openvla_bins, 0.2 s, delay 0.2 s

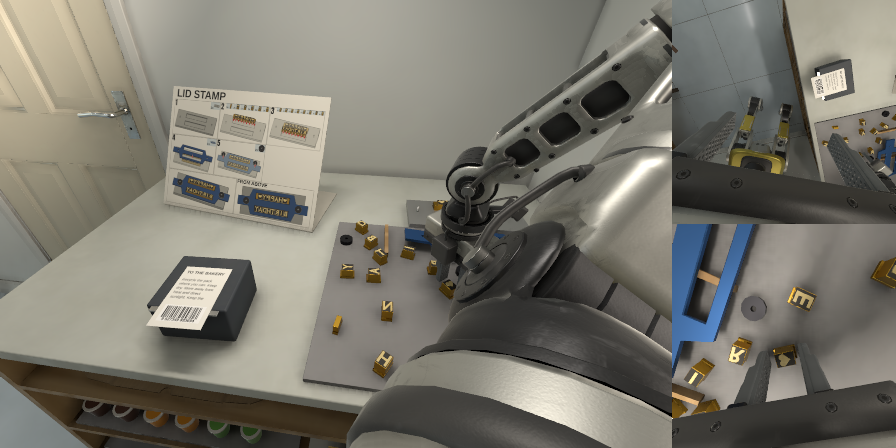R 201 100 520, 9 78 62, 47 51 -72, 33. L -271 -88 128, 0 82 58, 58 -47 67, 110. Base. Head -55 35. Camera 1278, 0 -82 -58

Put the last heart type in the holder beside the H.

128 128 128 128 128 128 29 128 128 128 128 128 128 255 128 128 128 128 128
